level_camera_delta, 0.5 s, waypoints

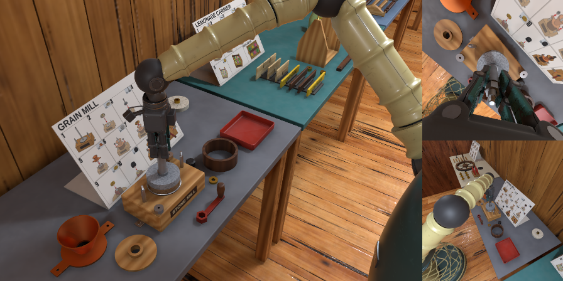R -142 696 813, 0 100 -1, 7 1 100, 21. Base. Camera 903, 0 63 77, 100 0 0

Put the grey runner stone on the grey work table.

R500463500500500500479 B500500500
